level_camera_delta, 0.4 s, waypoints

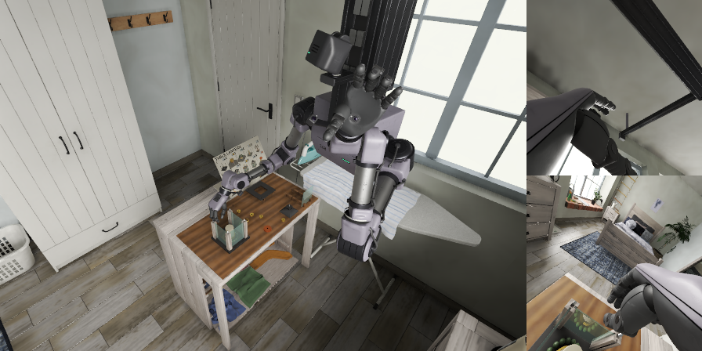R -225 1098 1067, -2 100 -7, -67 -6 -74, 16, tips 15 31 124, 22 62 125, 5 62 126, -11 40 66, -27 37 59. L 137 195 444, -43 -25 -86, -40 92 -7, 96, tips 15 12 123, 26 -105 124, 5 -106 125, -16 -106 122, -40 -102 103. Base. Camera 1322, 0 61 79, 100 0 0

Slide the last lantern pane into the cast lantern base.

R500491500500500500499t500499500i500500500m500500500r500500500l500500500 L500500500 B500500500
